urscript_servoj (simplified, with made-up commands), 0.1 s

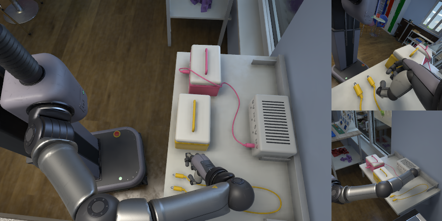R joints 126 55 37 73 154 96 97, 428 -290 60, -39 -2 -92, -5 100 0, 12, tips 15 22 90, 14 57 91, 5 37 62, -8 34 55. Torso joints 733. Base. Camera 368 -395 746, 4 42 -91, 99 -17 -4
servoj([2.2036, 0.9676, 0.6432, 1.2758, 2.6805, 1.6716, 1.6906])
rq_move(216)
set_thumb([0.015, 0.022, 0.090])
set_index([0.014, 0.057, 0.091])
set_middle([0.005, 0.037, 0.062])
set_ring([-0.008, 0.034, 0.055])
set_torso([0.733])
set_base([0.000, 0.000, 0.0000])

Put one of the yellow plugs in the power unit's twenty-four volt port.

servoj([2.1819, 0.9579, 0.6399, 1.2615, 2.6883, 1.6741, 1.6875])
rq_move(217)
set_thumb([0.015, 0.021, 0.090])
set_ring([-0.008, 0.034, 0.056])
set_base([0.000, 0.000, 0.0001])
